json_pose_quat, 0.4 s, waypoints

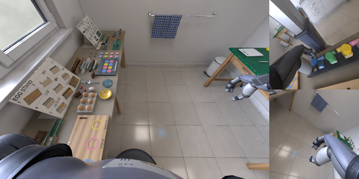R 439 -380 1162, 0 0 -100, 100 0 0, 29, tips 15 25 124, 23 69 125, 6 69 125, -10 40 66, -22 39 59. L -167 236 871, -2 0 -100, -25 97 0, 18, tips 16 -30 124, 24 -63 125, 5 -65 125, -10 -41 56, -22 -41 51. Base. Head 9 53. Camera 124 12 1523, 60 9 -79, 15 -99 0
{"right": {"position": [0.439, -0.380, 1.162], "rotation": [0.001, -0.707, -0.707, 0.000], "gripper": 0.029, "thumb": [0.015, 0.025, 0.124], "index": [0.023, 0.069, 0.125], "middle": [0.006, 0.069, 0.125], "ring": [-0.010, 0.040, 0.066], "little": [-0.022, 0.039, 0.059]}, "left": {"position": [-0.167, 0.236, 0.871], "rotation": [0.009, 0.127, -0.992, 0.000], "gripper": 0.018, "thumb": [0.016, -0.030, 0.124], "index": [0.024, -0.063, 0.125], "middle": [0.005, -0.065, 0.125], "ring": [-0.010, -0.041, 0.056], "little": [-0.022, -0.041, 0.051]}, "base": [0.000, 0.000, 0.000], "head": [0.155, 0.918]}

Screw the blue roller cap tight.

{"right": {"position": [0.439, -0.381, 1.161], "little": [-0.021, 0.039, 0.059]}, "left": {"position": [-0.165, 0.235, 0.871], "rotation": [0.011, -0.124, -0.992, 0.000], "gripper": 0.004, "thumb": [0.016, -0.050, 0.117], "index": [0.023, -0.055, 0.122], "middle": [0.005, -0.054, 0.120], "ring": [-0.010, -0.043, 0.055], "little": [-0.022, -0.042, 0.050]}}
